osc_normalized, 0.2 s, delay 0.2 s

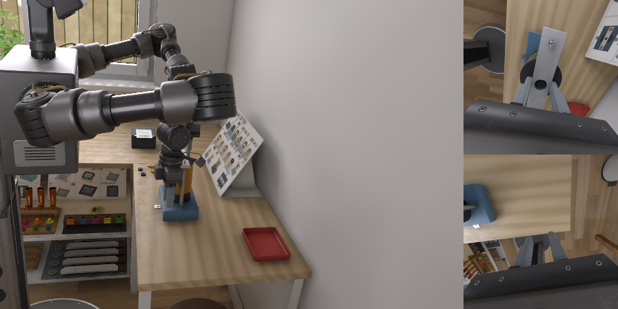R 380 -180 961, 0 0 -100, 1 -100 0, 32. L 478 97 988, 0 0 -100, 100 -9 0, 36. Base. Camera 162 -1164 1556, 35 85 -39, 94 -32 13

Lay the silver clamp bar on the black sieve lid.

[0.000, 0.000, 0.000, 0.000, 0.000, 0.000, 0.42, 0.004, 0.002, -0.035, 0.000, 0.000, 0.000, 0.54, 0.000, 0.000, 0.000]
